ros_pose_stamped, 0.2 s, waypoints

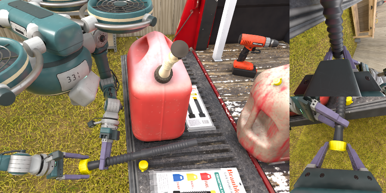R 265 -131 775, 33 69 -65, 71 -63 -32, 60. L 324 -89 787, 44 -71 -56, 17 -55 82, 31. Camera 708 -337 1516, -46 59 -66, 78 62 0
right_pose: {position: {x: 0.2653, y: -0.1313, z: 0.7754}, orientation: {x: -0.852, y: -0.311, z: -0.299, w: 0.295}}
right_gripper: {position: 0.0603}
left_pose: {position: {x: 0.3240, y: -0.0892, z: 0.7873}, orientation: {x: 0.864, y: 0.179, z: 0.160, w: 0.442}}
left_gripper: {position: 0.0309}

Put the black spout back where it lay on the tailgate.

right_pose: {position: {x: 0.2651, y: -0.1311, z: 0.7754}, orientation: {x: -0.853, y: -0.311, z: -0.299, w: 0.294}}
right_gripper: {position: 0.0459}
left_pose: {position: {x: 0.3241, y: -0.0891, z: 0.7875}, orientation: {x: 0.865, y: 0.178, z: 0.161, w: 0.441}}
left_gripper: {position: 0.0011}
